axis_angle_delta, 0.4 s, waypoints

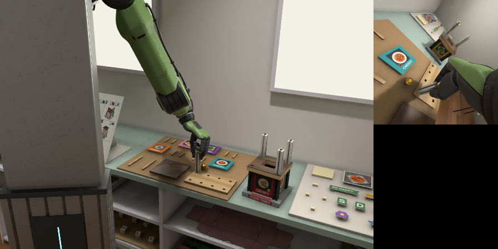R 266 -432 96, -17 12 -98, -57 -82 0, 6, tips 15 31 125, 15 61 126, 6 44 74, -10 40 66. Base. Camera -943 -243 685, 93 -11 -35, -11 -99 1

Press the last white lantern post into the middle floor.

position: 0.0 0.0 0.0; rotation: -0.80 0.44 0.41 0.1; gripper: 0.0; thumb: 0.0 0.8 -0.2; index: 0.1 -0.8 -0.3; middle: 0.0 0.0 -0.4; ring: 0.0 0.0 -0.4
base: 0.0 0.0 0.0
